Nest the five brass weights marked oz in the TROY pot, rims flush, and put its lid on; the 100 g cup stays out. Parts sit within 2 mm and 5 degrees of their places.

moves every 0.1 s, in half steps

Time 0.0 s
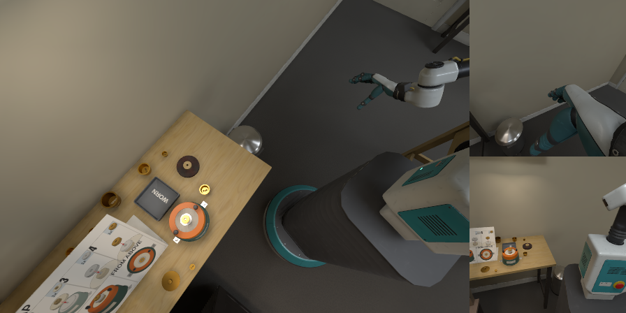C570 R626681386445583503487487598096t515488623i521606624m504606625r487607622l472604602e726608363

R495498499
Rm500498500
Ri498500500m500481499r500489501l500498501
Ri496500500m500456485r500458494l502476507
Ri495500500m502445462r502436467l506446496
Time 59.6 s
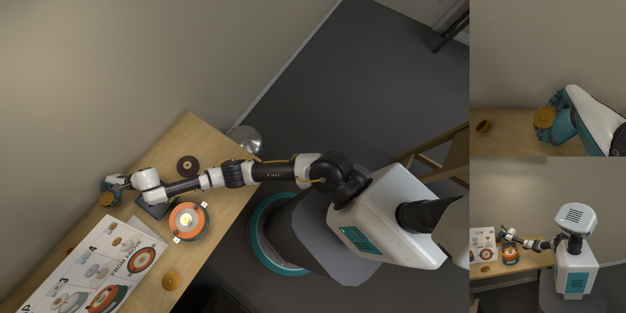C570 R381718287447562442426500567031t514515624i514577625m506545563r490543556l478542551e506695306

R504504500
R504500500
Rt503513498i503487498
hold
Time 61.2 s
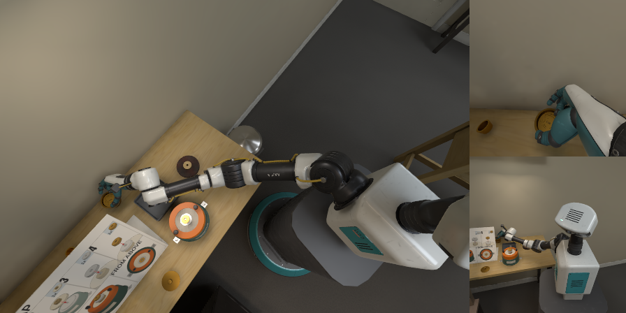C570 R382716287447562442426500567039t515510624i515583626m506544573r490539563l478540557e506695306

hold
Rr500501502l501499502
hold
R504494500
hold
R504494500t500506500i500494500
R506488499t500512500i500488500
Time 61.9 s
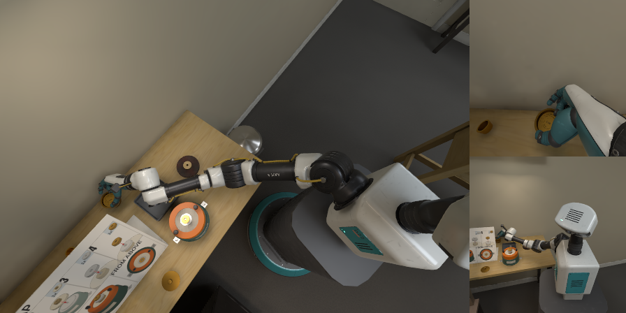C570 R382716287447562442426500567037t515511624i515582626m506543574r491540566l479539559e506695306

R510478497i500488500
R529464490t500510500i500494500
R549452480502502499500t500502500i500495500
R566444470502506496500t500502500
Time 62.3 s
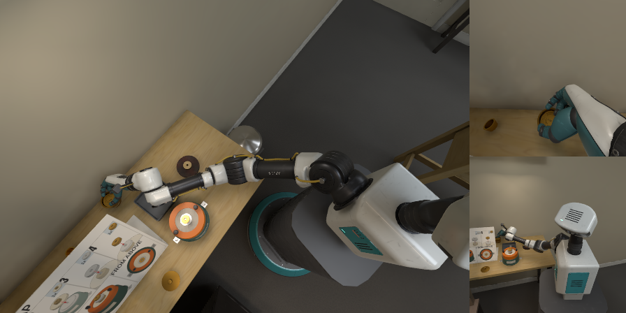C570 R387710285447563443427500568019t515523624i515571626m507543574r491540566l479539559e509697311

R575438462502512496500i500496499
R584438462502516496500t501508499i501491498m500500499r500500499l500500499
R590440463502516496500t500502500i500497500m499500500r499500500l500500501
R596440469502512496500t500505499i500495499m500500499r500500499l500500499
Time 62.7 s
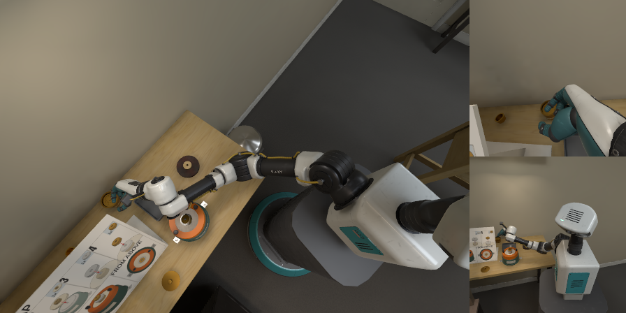C570 R403698278443565450434500575011t515527624i516564625m506543573r490540565l479539559e514701315

R597444471502506496500t499498501i499505501m500500501r500500501l500500501
R599450467504502495500t500498500
R595454456
R585462436502500496500t500499500i500501500
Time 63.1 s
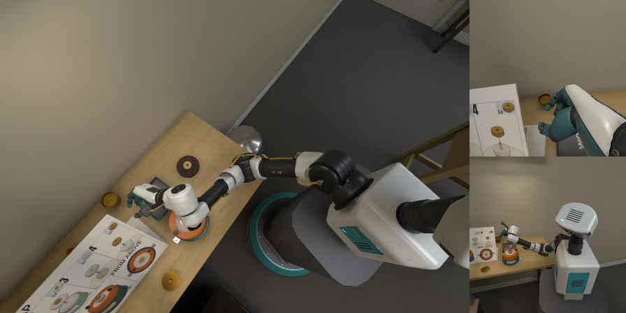C570 R423688271443567453437500578015t515526624i515568625m506543574r490540566l479539560e518705313

R571470419
R549486402501496497500
R531504396500492500500
R518524397497482502500
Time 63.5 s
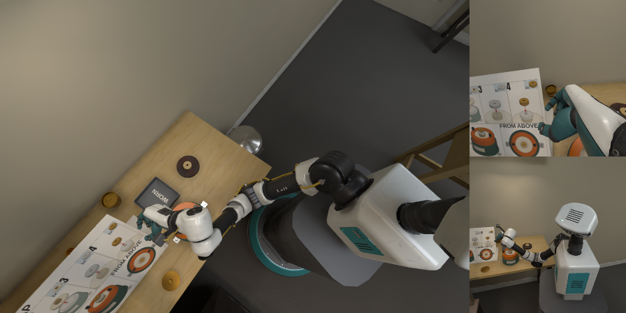C570 R433686252444568452435500576016t515525624i515568625m506543574r490540566l479539560e523712284

R511542405496472505500
R510556415494466506500
R514568422492466507500
R524572423491470505500
